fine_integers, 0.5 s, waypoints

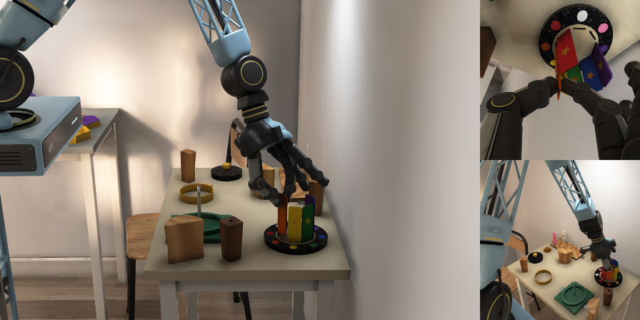R 664 -15 919, 30 -27 -92, 80 59 9, 0, tips 0 -13 175, 30 95 176, 0 8 177, -30 104 173. Camera 561 -1280 1462, 1 94 -34, 100 -1 -1
66396,-1527,91904,12570,24356,-1475,0,0,-1330,17471,3034,9478,17616,0,785,17705,-3034,10417,17273

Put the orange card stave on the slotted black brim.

66304,-1493,91518,12560,24355,-1439,0,0,-438,17076,3034,9548,17626,0,-318,17261,-3034,10759,17039
